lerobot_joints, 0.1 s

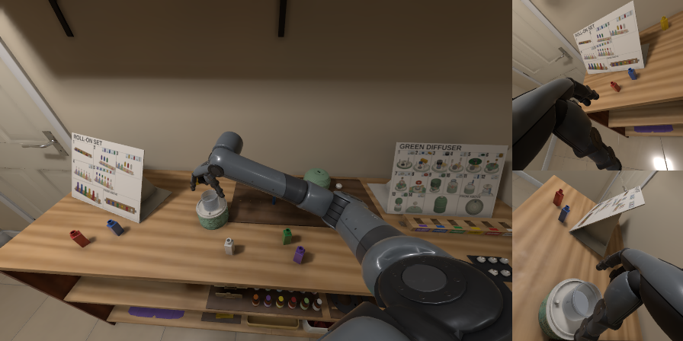R joints 44 39 -37 104 53 -74 13, 618 -72 160, -1 -2 -100, 75 66 -2, 71, tips 17 -13 122, 29 105 124, 6 44 75, -13 40 66. L joints -6 57 37 135 66 -99 20, 427 428 291, -1 1 -100, -100 0 1, 96, tips 17 13 122, 29 -106 123, 6 -107 125, -18 -107 121. Torso joints 705. Base. Head -25 38. Camera 128 -37 612, 71 -33 -62, -43 -90 0
{"right_j1.pos": 44.4, "right_j2.pos": 39.5, "right_j3.pos": -37.3, "right_j4.pos": 104.1, "right_j5.pos": 53.1, "right_j6.pos": -74.3, "right_j7.pos": 13.1, "right_grip.pos": 74, "right_thumb_x.pos": 16.6, "right_thumb_y.pos": -12.7, "right_thumb_z.pos": 121.8, "right_index_x.pos": 29.0, "right_index_y.pos": 105.3, "right_index_z.pos": 123.6, "right_middle_x.pos": 5.6, "right_middle_y.pos": 44.1, "right_middle_z.pos": 75.1, "right_ring_x.pos": -13.1, "right_ring_y.pos": 40.2, "right_ring_z.pos": 66.5, "left_j1.pos": -5.9, "left_j2.pos": 56.8, "left_j3.pos": 36.9, "left_j4.pos": 134.8, "left_j5.pos": 66.4, "left_j6.pos": -99.3, "left_j7.pos": 19.6, "left_grip.pos": 100, "left_thumb_x.pos": 16.9, "left_thumb_y.pos": 12.7, "left_thumb_z.pos": 121.9, "left_index_x.pos": 29.1, "left_index_y.pos": -106.0, "left_index_z.pos": 123.5, "left_middle_x.pos": 5.6, "left_middle_y.pos": -106.9, "left_middle_z.pos": 124.6, "left_ring_x.pos": -18.0, "left_ring_y.pos": -107.0, "left_ring_z.pos": 121.0, "t1.pos": 704.8, "forward.pos": 0.0, "left.pos": 0.0, "turn_left.pos": 0.0, "pan.pos": -25.2, "tilt.pos": 38.2}

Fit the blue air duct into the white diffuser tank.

{"right_j1.pos": 43.0, "right_j2.pos": 42.0, "right_j3.pos": -34.9, "right_j4.pos": 105.8, "right_j5.pos": 55.4, "right_j6.pos": -74.5, "right_j7.pos": 11.4, "right_grip.pos": 59, "right_thumb_x.pos": 16.6, "right_thumb_y.pos": -0.2, "right_thumb_z.pos": 123.3, "right_index_x.pos": 27.5, "right_index_y.pos": 94.3, "right_index_z.pos": 125.1, "right_middle_x.pos": 5.6, "right_middle_y.pos": 43.7, "right_middle_z.pos": 75.4, "right_ring_x.pos": -13.1, "right_ring_y.pos": 40.2, "right_ring_z.pos": 66.6, "left_j1.pos": -5.9, "left_j2.pos": 56.9, "left_j3.pos": 36.9, "left_j4.pos": 135.1, "left_j5.pos": 66.4, "left_j6.pos": -99.4, "left_j7.pos": 19.8, "left_grip.pos": 100, "left_thumb_x.pos": 16.9, "left_thumb_y.pos": 12.7, "left_thumb_z.pos": 121.9, "left_index_x.pos": 29.1, "left_index_y.pos": -106.0, "left_index_z.pos": 123.5, "left_middle_x.pos": 5.6, "left_middle_y.pos": -106.9, "left_middle_z.pos": 124.6, "left_ring_x.pos": -18.0, "left_ring_y.pos": -107.0, "left_ring_z.pos": 121.0, "t1.pos": 704.8, "forward.pos": 0.0, "left.pos": 0.0, "turn_left.pos": 0.0, "pan.pos": -25.1, "tilt.pos": 38.2}
